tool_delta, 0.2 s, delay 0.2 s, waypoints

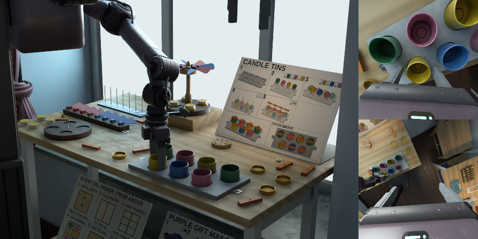R 156 170 1254, 0 100 0, 48 0 -88, 110. L -66 631 1534, 0 100 0, 32 0 -95, 74. Base. Camera 665, 0 31 95, 100 0 0

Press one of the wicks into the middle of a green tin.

R500499499500500500500 L497478440500500501460 B500500500
